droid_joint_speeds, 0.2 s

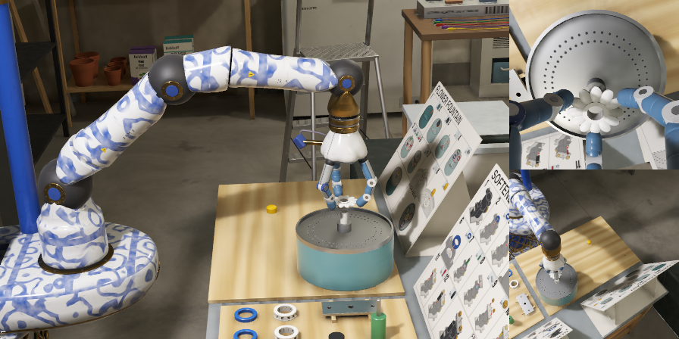R joints 18 42 19 59 -12 82 -39, 624 -81 170, -1 0 -100, 80 61 -1, 51, tips 0 -32 146, 29 17 146, -30 17 146. Torso joints 509. Base. Camera 375 -1635 879, 4 93 -38, 100 -7 -5

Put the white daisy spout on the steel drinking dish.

[0.02, 0.00, -0.01, 0.11, 0.00, -0.11, 0.00, 0.74, 0.000, 0.000, 0.000, 0.000, 0.000, 0.000, 0.000, 0.000, 0.000, 0.000, 0.000, 0.000, 0.00]
